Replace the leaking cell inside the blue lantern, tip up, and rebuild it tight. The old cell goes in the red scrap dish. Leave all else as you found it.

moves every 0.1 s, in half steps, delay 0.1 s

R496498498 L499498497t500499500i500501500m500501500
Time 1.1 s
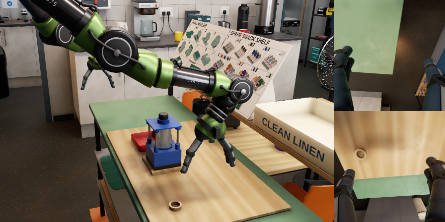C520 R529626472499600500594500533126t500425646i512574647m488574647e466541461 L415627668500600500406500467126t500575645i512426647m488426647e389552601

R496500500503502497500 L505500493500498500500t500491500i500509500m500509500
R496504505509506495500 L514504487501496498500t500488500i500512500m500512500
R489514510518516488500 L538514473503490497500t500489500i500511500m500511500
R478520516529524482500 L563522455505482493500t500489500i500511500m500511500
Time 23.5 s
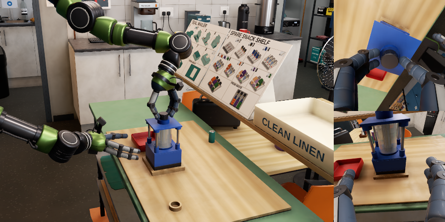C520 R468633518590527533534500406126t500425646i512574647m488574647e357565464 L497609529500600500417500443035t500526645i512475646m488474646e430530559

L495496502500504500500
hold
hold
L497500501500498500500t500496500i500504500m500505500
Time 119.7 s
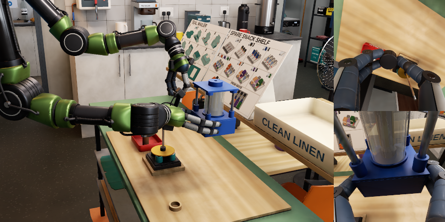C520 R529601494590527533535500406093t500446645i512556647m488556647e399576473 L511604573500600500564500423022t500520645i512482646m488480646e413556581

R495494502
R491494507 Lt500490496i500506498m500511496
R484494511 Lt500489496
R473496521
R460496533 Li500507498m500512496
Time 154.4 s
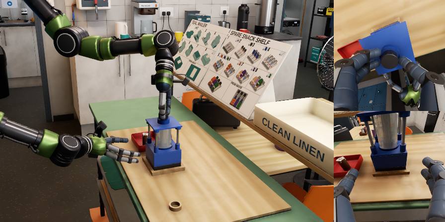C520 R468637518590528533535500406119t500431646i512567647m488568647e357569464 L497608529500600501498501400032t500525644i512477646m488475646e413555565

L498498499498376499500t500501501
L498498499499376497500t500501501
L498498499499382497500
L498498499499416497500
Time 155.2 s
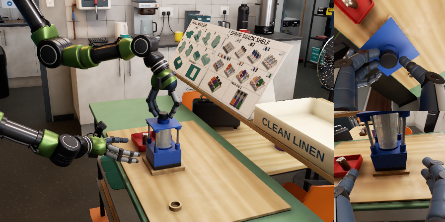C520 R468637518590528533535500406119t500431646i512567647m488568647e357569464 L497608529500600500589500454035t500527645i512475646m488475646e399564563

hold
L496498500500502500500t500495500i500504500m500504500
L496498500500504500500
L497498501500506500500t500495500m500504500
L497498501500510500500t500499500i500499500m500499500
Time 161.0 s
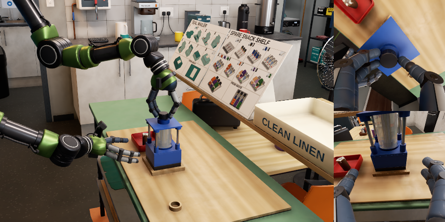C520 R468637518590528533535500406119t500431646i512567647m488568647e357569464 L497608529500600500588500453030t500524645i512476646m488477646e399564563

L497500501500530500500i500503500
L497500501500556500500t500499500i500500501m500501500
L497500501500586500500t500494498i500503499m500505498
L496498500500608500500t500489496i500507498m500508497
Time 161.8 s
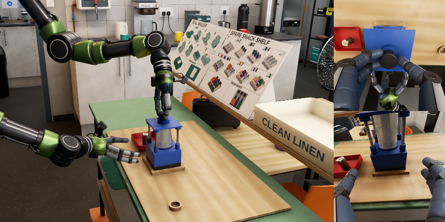C520 R468637518590528533535500406119t500431646i512567647m488568647e357569464 L497609528501600501518501402023t500521645i512480645m488481646e408559565

L497496503499628502500
L497496503499626502500m500509497
L497496503499626502500t500487495
L497496503499620502500
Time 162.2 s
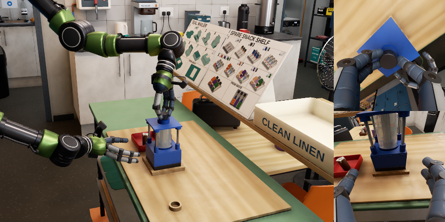C520 R468637518590528533535500406119t500431646i512567647m488568647e357569464 L497609528501600501446501416023t500521645i512481645m488481646e420548563

L497496503499586502500
hold
hold
hold
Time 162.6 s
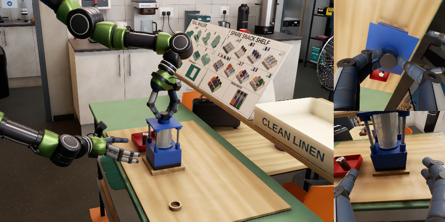C520 R468637518590528533535500406119t500431646i512567647m488568647e357569464 L497609528500600499414500448023t500520644i512481645m488481646e429537559

L497496503502502501500
hold
hold
hold
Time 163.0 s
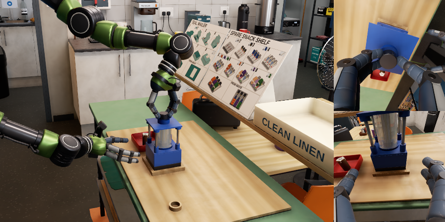C520 R468637518590528533535500406119t500431646i512567647m488568647e357569464 L496609528500600500414500449023t500520644i512481646m488481646e429536558

L498496504500496500500t500494498i500504499m500505499
L498496504500490500500t500499500i500501500m500501500
L498496504500468500500t500501500i500498500m500498500
L497498501501442498500t500502500i500497500m500497500
L497498501499412497500t500502499i500496500m500496500
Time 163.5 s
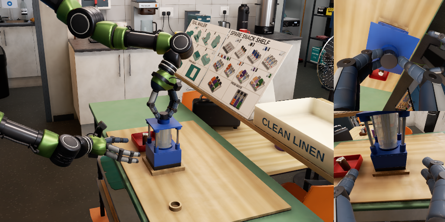C520 R468637518590528533535500406119t500431646i512567647m488568647e357569464 L497609529500600500417500444026t500523645i512480646m488480646e429537559

L497500501498392499500
L496498500498380499500
L496498500498376499500
L496498500498376499500
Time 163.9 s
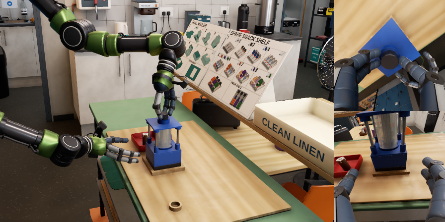C520 R468637518590528533535500406119t500431646i512567647m488568647e357569464 L497609529501600501462501408032t500525644i512477646m488476646e419549563

L496498500498376499500
L496498500498374499500t500501501i500499500m500499500
L496498500498374499500i500498501m500498500
L498498499499374497500t500501501
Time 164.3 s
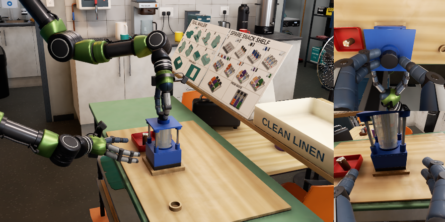C520 R468637518590528533535500406119t500431646i512567647m488568647e357569464 L497608529500600501534501406032t500525644i512476646m488476646e407559565

L498498499499382497500t500501500
L498498499499416497500t500501500
L498498499499456497500
hold
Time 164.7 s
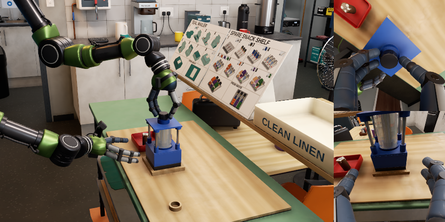C520 R468637518590528533535500406119t500431646i512567647m488568647e357569464 L497608529500600500585500448035t500527645i512474647m488474646e400563563

hold
hold
hold
Lt500496500i500505500m500504500
L497498501500502500500
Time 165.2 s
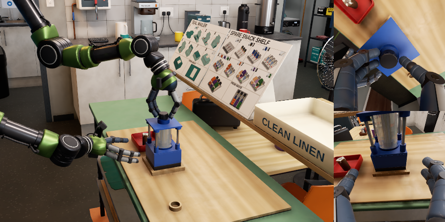C520 R468637518590528533535500406119t500431646i512567647m488568647e357569464 L497608529500600500589500454036t500527645i512475647m488474646e400564563

L497498501500504500500t500496500i500505500m500504500
L497498501500510500500t500499500i500501500m500501500
L498500499500530500500t500496499i500503499m500502500
L498500499500556500500t500492498i500507498m500506499
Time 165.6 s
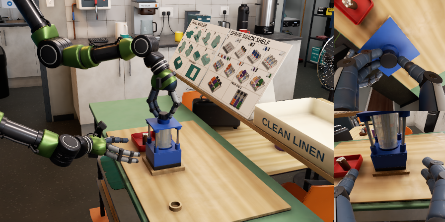C520 R468637518590528533535500406119t500431646i512567647m488568647e357569464 L497608529500600500587500450028t500523645i512479647m488478646e400564563

L496500500500586500500t500494498i500505498m500504499
L496498500500608500500i500505499m500504499
L497498501498620499500t500493498i500505499m500505499
L497498501498624499500t500491497i500506498
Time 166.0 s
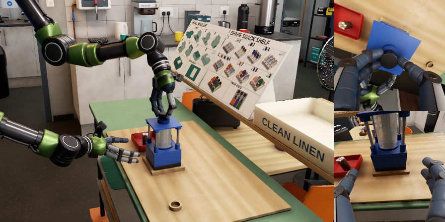C520 R468637518590528533535500406119t500431646i512567647m488568647e357569464 L497609529500600501552501414024t500521645i512481646m488480646e403562564

L497496501498626499500t500490497i500507498m500506498
L497496501497626501500t500489497i500507498m500507498
L497496501499626502500t500488495i500509497m500508497
L497496501499626502500
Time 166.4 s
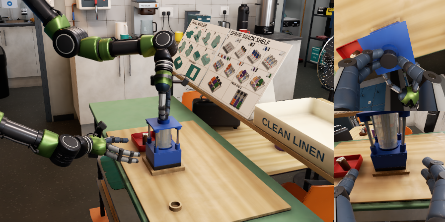C520 R468637518590528533535500406119t500431646i512567647m488568647e357569464 L497609528501600501481501402022t500520645i512482646m488481646e414554564

L497496501499626502500
L497496501499620502500t500488496
L497494503499586502500
hold
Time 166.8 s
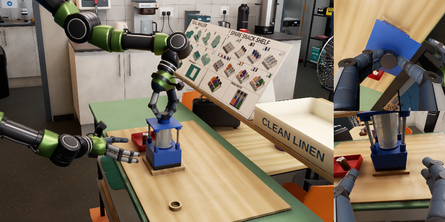C520 R468637518590528533535500406119t500431646i512567647m488568647e357569464 L497609529501600500421501439022t500520644i512482646m488481645e426541560

L497496501
hold
hold
hold
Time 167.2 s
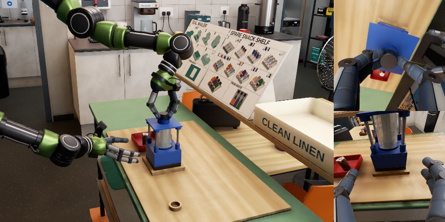C520 R468637518590528533535500406119t500431646i512567647m488568647e357569464 L497609529500600500414500449022t500520644i512482646m488481645e429536559

L497496501500498500500t500494498i500504499m500504499
L497496501500490500500t500501500i500501500m500501500
L497496501500468500500t500501500i500498500m500499500
L497496501500442500500t500502500i500497500m500497500
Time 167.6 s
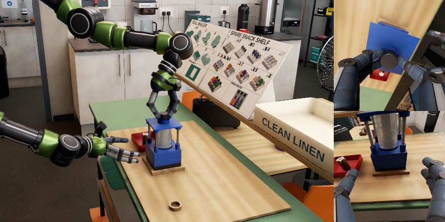C520 R468637518590528533535500406119t500431646i512567647m488568647e357569464 L497609529500600500416500446025t500522645i512482646m488480646e429536559

L497498501500414500500t500502500i500496500m500497500
L497498503498394499500
L497500503498380499500
L495498502498376499500
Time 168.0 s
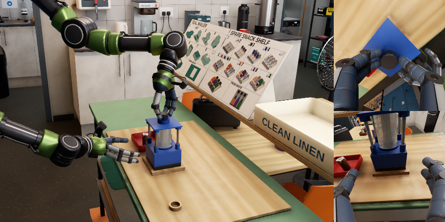C520 R468637518590528533535500406119t500431646i512567647m488568647e357569464 L497609529500600501453501412030t500525645i512478646m488477646e422546562

L496498500498374499500t500501500i500498500m500498500
L496498498498374499500i500498500
L496498498498374499500i500498500
L496498500498374499500t500501500i500498500m500499500
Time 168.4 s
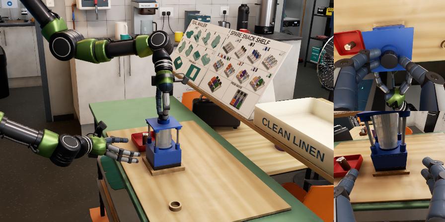C520 R468637518590528533535500406119t500431646i512567647m488568647e357569464 L497609529500600501525501403033t500525645i512476646m488476646e410557565

L497498501499376497500t500501501m500499501
L498498499499382497500
L498498499499416497500
L499498497t500501500
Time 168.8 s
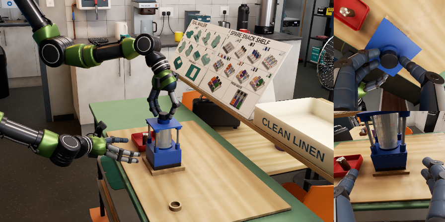C520 R468637518590528533535500406119t500431646i512567647m488568647e357569464 L497608529499600500582501443035t500527646i512474646m488474647e401563564

L498500499501484498500
L497500501501496498500
hold
Lm500499500
